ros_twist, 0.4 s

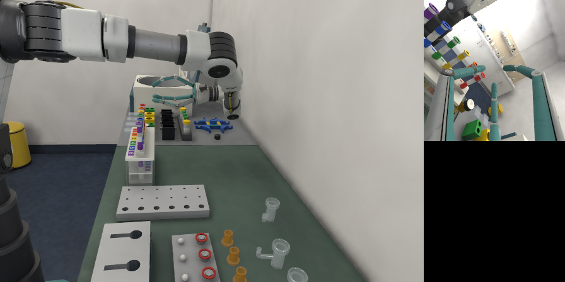R 366 -427 269, 0 100 -3, 88 2 48, 49, tips 0 -31 200, 27 15 200, -26 15 199. Base. Camera -670 -437 541, 89 -19 -40, -17 -98 8

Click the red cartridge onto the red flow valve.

twist: {linear: {x: -0.001, y: -0.057, z: 0.100}, angular: {x: 0.00, y: 0.00, z: 0.00}}
gripper: {position: 0.060}
thumb: {thumb_x: 0.000, thumb_y: 0.000, thumb_z: 0.000}
index: {index_x: 0.000, index_y: 0.000, index_z: 0.000}
middle: {middle_x: 0.000, middle_y: 0.000, middle_z: 0.000}
cmd_vel: {linear: {x: 0.000, y: 0.000}, angular: {z: 0.000}}
